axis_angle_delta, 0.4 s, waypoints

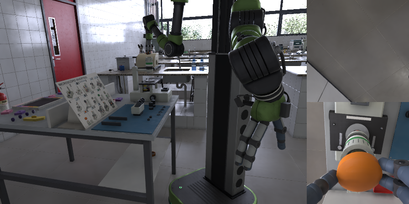R 86 -626 383, 7 -5 -100, 57 82 0, 47, tips 0 -31 145, 12 33 146, -12 32 146. L 443 593 176, 0 0 -100, -100 0 0, 126, tips 0 75 145, 12 -74 147, -12 -74 147. Base. Camera 889 856 438, -47 -84 -27, -87 50 -4

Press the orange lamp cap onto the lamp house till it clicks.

right position: 0.0 -0.1 -2.4; rotation: 0.99 0.13 0.00 0.4; gripper: 3.2; thumb: 0.0 2.6 -0.8; index: 0.0 -2.3 -0.6; middle: 0.0 -2.2 -0.6
left position: 0.0 0.0 0.0; rotation: -0.73 0.68 0.08 0.1
base: 0.0 0.0 0.0
